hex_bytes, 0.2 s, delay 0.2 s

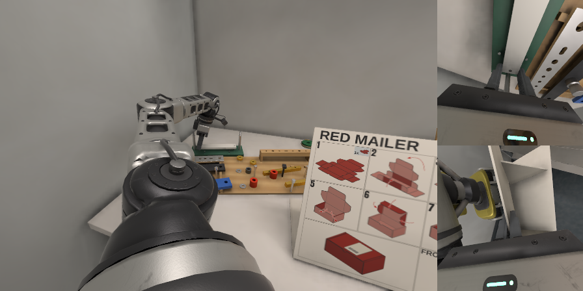R 225 232 -140, -54 81 20, 83 49 25, 3. L -89 361 662, -26 96 0, -1 0 -100, 32. Base. Head 74 29. Camera 406, 0 48 88, 100 0 0

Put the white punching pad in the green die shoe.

800800800800800800FFF8137FD83C800800800FFF800800800800800
